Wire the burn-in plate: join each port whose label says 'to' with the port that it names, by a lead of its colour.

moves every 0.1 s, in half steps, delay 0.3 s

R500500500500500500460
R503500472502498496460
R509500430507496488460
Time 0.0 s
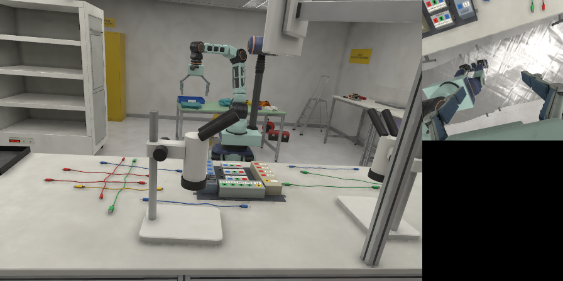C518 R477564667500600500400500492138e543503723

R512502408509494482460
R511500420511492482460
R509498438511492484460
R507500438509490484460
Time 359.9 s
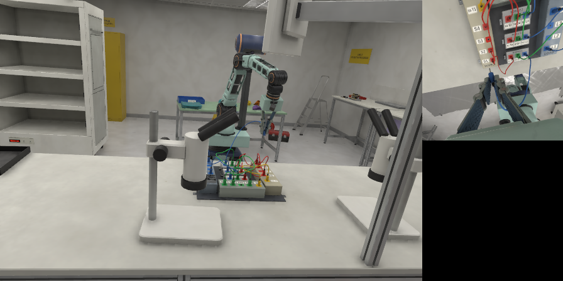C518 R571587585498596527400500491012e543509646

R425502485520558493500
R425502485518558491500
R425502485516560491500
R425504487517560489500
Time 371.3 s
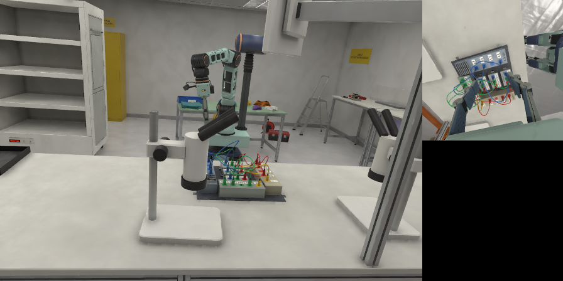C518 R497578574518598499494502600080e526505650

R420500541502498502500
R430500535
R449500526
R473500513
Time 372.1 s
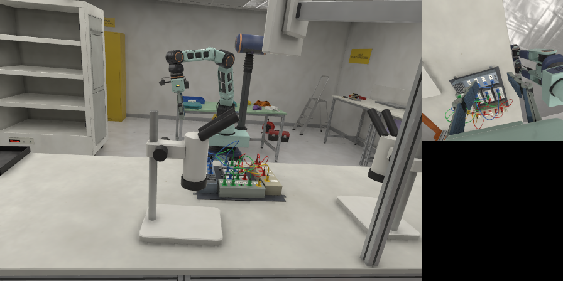C518 R467577589518598501493500600080e517507649

R548530500501512488460
R560536501501522480460
R560538501499532472460
R560540501495536468464
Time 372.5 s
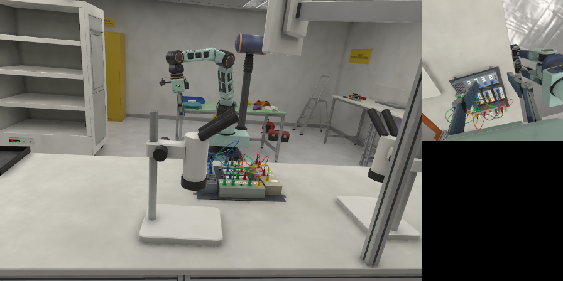C518 R469578589519598501495500600080e518506649

R558540500493536468500
R558540498491536468500
R556542498489536468500
R556546496487536467500
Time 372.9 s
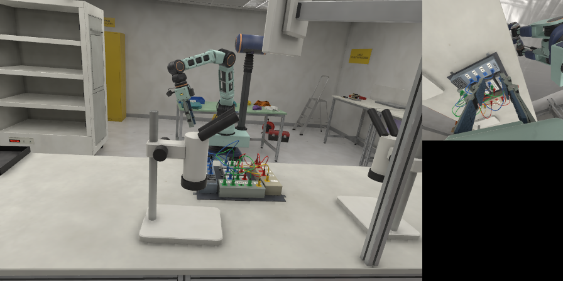C518 R483587589536593494516500599033e518505652

R554546492485534471500
R555552484487528477500
R555558478491520484500
R553562470496510492500
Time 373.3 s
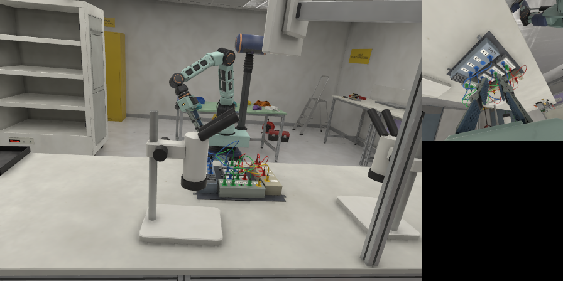C518 R495596588554580475541500591025e518504656

R551562468e510514460
R551562468
R547558468
R541550474
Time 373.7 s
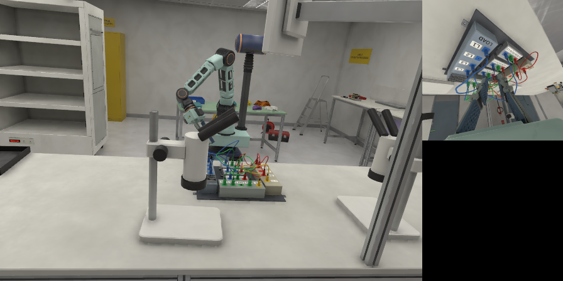C518 R507608583559571461555500583025e518505654

R535542477
R529536481
R525530483
R514518491
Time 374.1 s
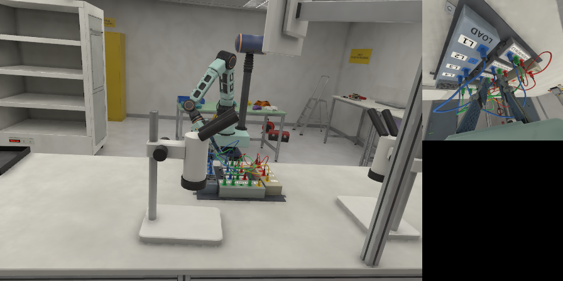C518 R518621577559571462555499584025e520508645

hold
hold
hold
R512508497
